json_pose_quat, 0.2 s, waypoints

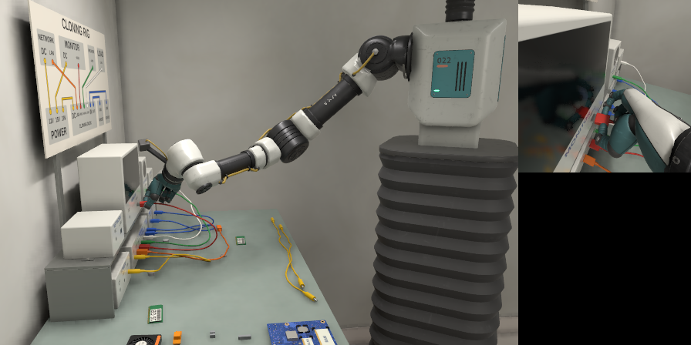R 340 -728 138, 29 -43 -86, -80 -60 3, 6, tips 18 32 106, 23 62 109, 7 45 62, -10 43 55, -22 42 51. Base. Camera 1168 57 470, -87 -45 -21, -46 89 0
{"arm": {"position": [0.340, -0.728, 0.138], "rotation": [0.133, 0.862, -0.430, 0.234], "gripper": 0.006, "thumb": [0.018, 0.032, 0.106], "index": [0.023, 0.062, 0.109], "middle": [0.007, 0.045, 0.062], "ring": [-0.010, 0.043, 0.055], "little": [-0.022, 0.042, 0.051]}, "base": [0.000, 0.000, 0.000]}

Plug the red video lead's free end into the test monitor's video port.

{"arm": {"position": [0.342, -0.729, 0.140], "rotation": [0.132, 0.863, -0.428, 0.236], "gripper": 0.000, "thumb": [0.020, 0.051, 0.096], "index": [0.022, 0.042, 0.095], "little": [-0.022, 0.041, 0.051]}}
